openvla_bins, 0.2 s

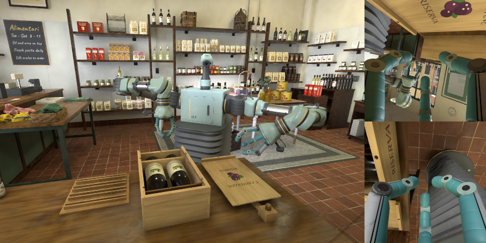R -90 66 961, 0 98 21, 20 -21 96, 26, tips 0 -21 147, 18 11 146, -18 10 146. L 253 99 803, -77 47 43, 11 76 -64, 50, tips 0 33 146, 29 -16 147, -28 -16 147. Base. Camera 1282, 0 -96 -27

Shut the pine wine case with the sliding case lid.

128 128 128 128 128 128 46 128 128 128 128 128 128 128 128 128 128 128 128 128 128 128 90 128 128 128 128 128 128 128 128 128 103 157 105
